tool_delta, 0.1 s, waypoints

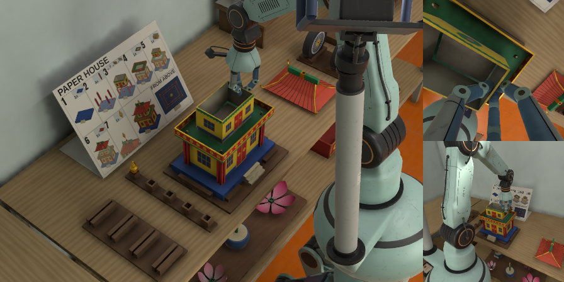R 82 1155 1298, -2 100 -2, 61 3 79, 0, tips 0 -8 147, 4 5 147, -6 4 146. Base. Camera 1394, 0 72 69, 100 0 0

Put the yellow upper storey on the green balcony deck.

R500500511501500501534t500526482i470480471m529482473 B500500500
